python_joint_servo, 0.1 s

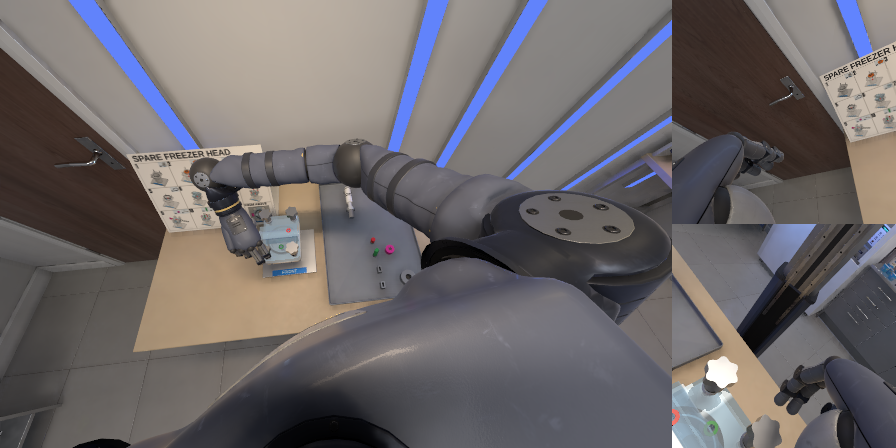R joints 62 2 -82 69 96 -101 -112, 405 41 222, 0 0 -100, -100 2 0, 46, tips 15 16 125, 24 77 125, 6 77 125, -10 40 66, -22 39 59. L joints 15 70 29 118 76 -103 18, 415 450 535, 0 0 -100, -100 0 0, 96, tips 15 12 123, 21 -106 124, 4 -106 125, -13 -107 122, -28 -104 102. Torso joints 899. Base. Head -29 62. Camera 107 -29 791, 41 -22 -89, -48 -88 0
right.servo_j([1.084, 0.043, -1.423, 1.202, 1.669, -1.763, -1.947])
right.gripper.move(0.046)
right.move_thumb(0.015, 0.016, 0.125)
right.move_index(0.024, 0.077, 0.125)
right.move_middle(0.006, 0.077, 0.125)
right.move_ring(-0.010, 0.040, 0.066)
right.move_little(-0.022, 0.039, 0.059)
left.servo_j([0.258, 1.217, 0.500, 2.066, 1.318, -1.800, 0.312])
left.gripper.move(0.096)
left.move_thumb(0.015, 0.012, 0.123)
left.move_index(0.021, -0.106, 0.124)
left.move_middle(0.004, -0.106, 0.125)
left.move_ring(-0.013, -0.107, 0.122)
left.move_little(-0.028, -0.104, 0.102)
torso.move(0.899)
base.move(0.000, 0.000, 0.000)
head.move(-0.503, 1.089)

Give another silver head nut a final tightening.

right.servo_j([1.092, 0.026, -1.447, 1.176, 1.671, -1.768, -1.993])
right.move_thumb(0.015, 0.017, 0.125)
right.move_index(0.024, 0.078, 0.125)
right.move_little(-0.021, 0.039, 0.058)
left.servo_j([0.259, 1.217, 0.497, 2.066, 1.319, -1.799, 0.313])
